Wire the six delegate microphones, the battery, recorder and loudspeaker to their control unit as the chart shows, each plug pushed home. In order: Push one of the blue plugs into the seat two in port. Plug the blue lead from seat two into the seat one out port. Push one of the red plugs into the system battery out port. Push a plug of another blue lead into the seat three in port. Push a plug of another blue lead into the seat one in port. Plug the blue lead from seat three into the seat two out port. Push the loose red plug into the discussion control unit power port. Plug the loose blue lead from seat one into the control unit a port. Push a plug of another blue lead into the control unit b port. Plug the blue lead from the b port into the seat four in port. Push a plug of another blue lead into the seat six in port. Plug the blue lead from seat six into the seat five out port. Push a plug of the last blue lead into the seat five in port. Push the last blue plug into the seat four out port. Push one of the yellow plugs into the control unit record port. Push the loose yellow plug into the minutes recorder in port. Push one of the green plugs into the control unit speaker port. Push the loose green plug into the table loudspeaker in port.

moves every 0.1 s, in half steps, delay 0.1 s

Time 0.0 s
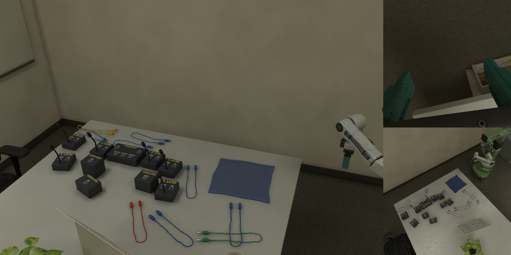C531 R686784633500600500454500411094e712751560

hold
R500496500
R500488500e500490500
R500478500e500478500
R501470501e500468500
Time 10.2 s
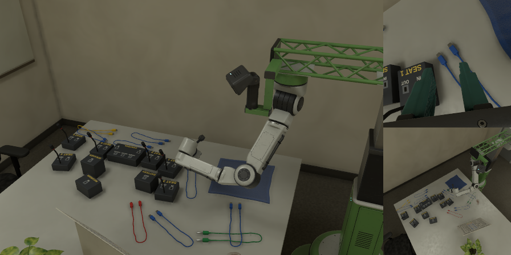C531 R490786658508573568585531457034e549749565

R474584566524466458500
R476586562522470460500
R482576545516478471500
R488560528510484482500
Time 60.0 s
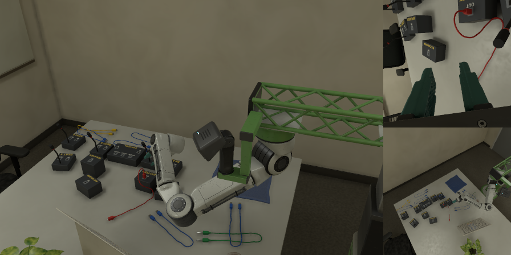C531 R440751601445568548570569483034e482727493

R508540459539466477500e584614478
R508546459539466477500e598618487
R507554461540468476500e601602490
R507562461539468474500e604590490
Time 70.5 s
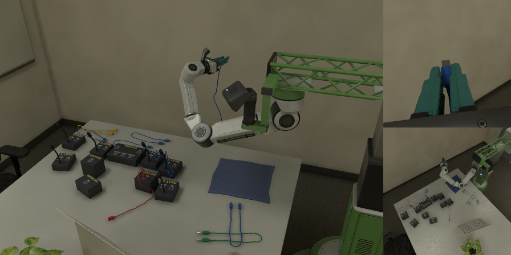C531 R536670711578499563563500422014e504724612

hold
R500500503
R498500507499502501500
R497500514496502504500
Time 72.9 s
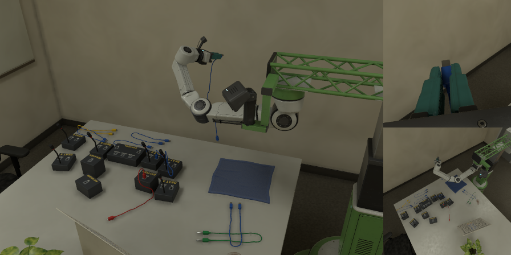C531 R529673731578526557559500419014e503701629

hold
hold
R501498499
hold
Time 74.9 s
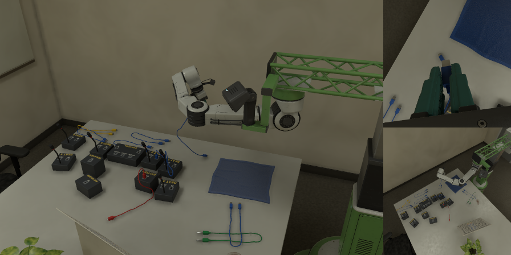C531 R509737698531594512536500407014e498694608

R450576415494520522500
R450574415495520518500
R450572415497522514500
R448570414498522513500e507520432
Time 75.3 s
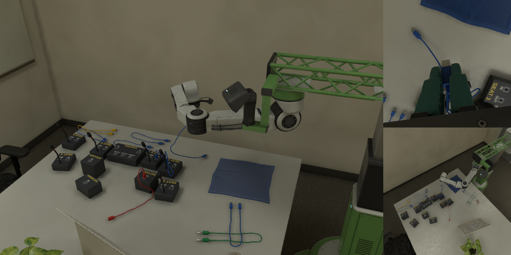C531 R497755678513599503519500402014e498698594

R448568414498522513500e510516432
R448568414498520516500e514518428
R448568414500520517500e517520431
R446566414499522523500e522518427
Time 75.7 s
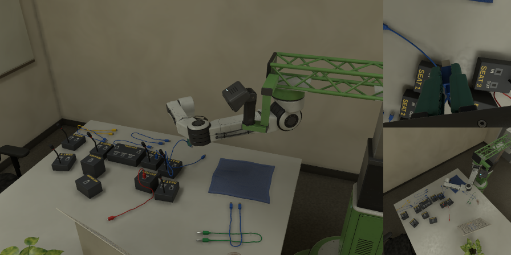C531 R487769662505600500505500400014e500702579

R444566415501522527500e526520426
R444568415503522533500e530518424
R443568417506520541500e537518417
R444566424507520548500e543526420
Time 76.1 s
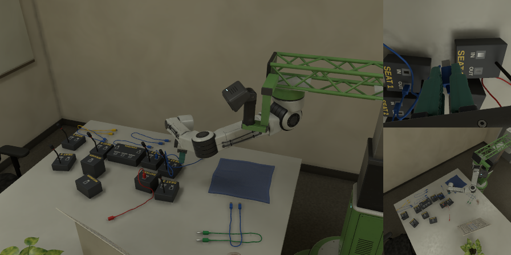C531 R475783644488599501489500401014e505707564

R449566432509518550500e548538426
R463558452510512540500e542540446
R478548471509508527500
R489528488502504514500
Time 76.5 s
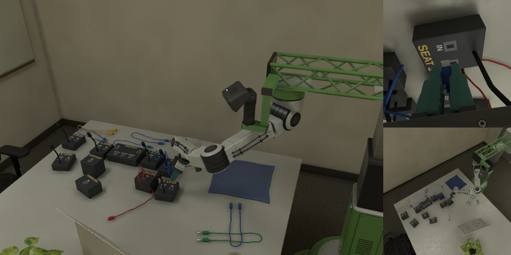C531 R463799627454588512475500403014e514714549

hold
hold
hold
R500504500501500501500
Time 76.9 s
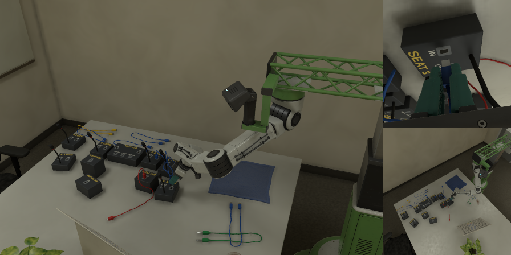C531 R462803626449585514473499404014e516717547

R500510500503498503500
R500514500503498503500
R501512501503498503500
R501512501
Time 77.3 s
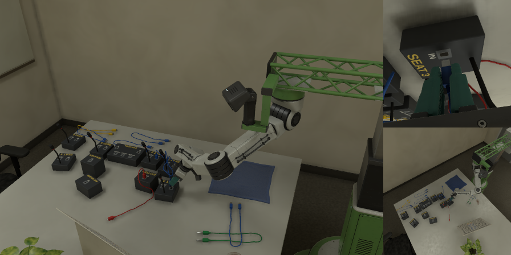C531 R462805626448584514474500403014e517719547

R501512501
R499512501
R500512500
R500508500
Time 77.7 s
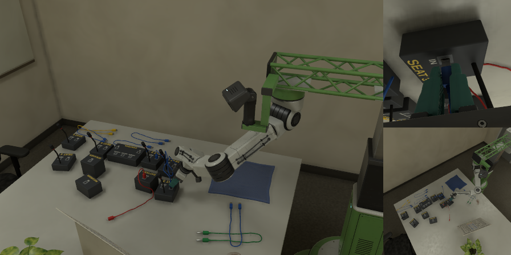C531 R462808626447584515474501403014e518721547

hold
hold
R500508500
R500516500
R500520500
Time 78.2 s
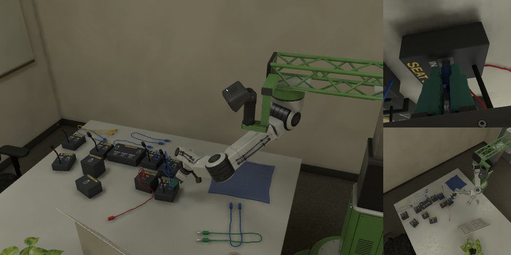C531 R462809626447584515474501403014e518722548

R500518500e497504508
R499518499
hold
hold
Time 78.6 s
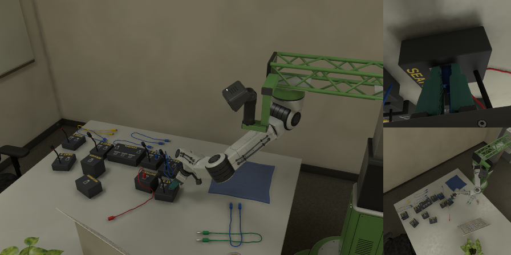C531 R462811626447583515474501403014e518723548

R500504500
R501500499499500499520
hold
hold
hold
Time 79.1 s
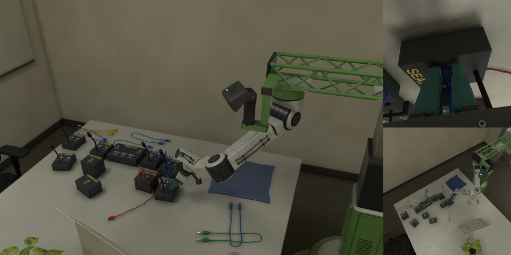C531 R462811626447583514474500403022e518723548

hold
hold
R500496500
R509484497
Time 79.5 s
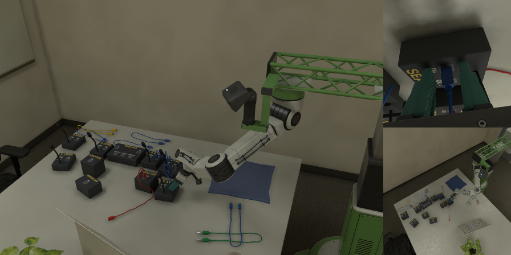C531 R462811626447584514474500403034e518723548

R517466495
R524450494
R530438494e505464473
R528420492e504450472
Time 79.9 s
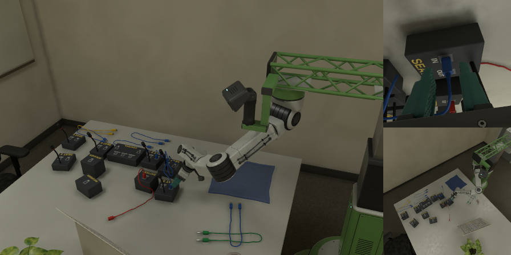C531 R466803625447584514474500403034e519720545

R524412494e502442473
R514440495
hold
R500498500
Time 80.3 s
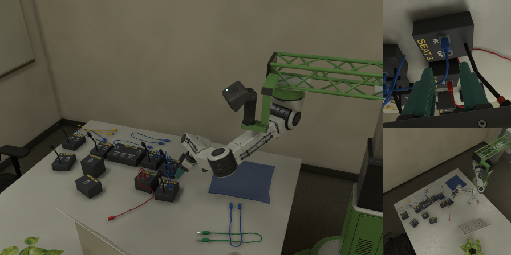C531 R470789624447584514474500403034e520710540

hold
B500499500
B498495500
B495488500
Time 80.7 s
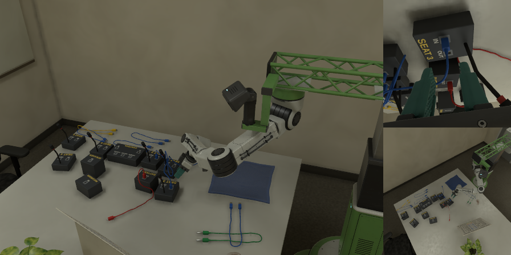C531 R470789624447584514474500403034e520710540

B492480500
B490472500
B487465500
B484459500
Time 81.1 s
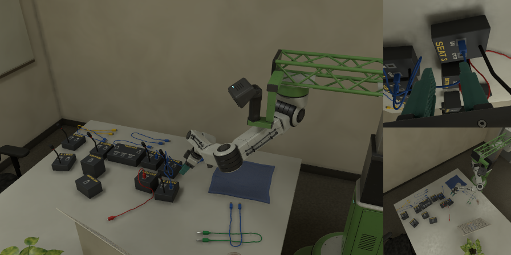C531 R476789631447584514474500403034e526710547

R501498501 B483454499
B481451499
B480449500
B480448500
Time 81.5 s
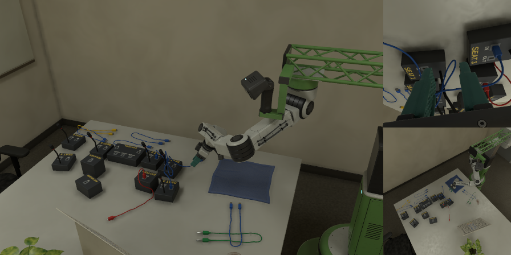C531 R493789649447584514474500403034e540710563

B481449500
B482451500
B483455499
B485461499
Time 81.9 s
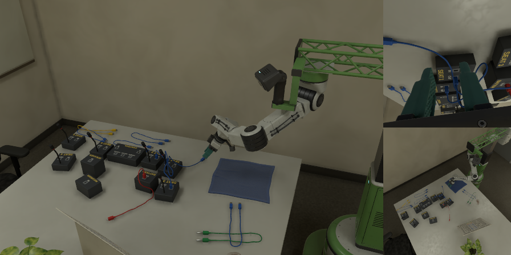C531 R509789667447584514474500403034e556710581

B487467500
B490474500
B493482500
B497491500
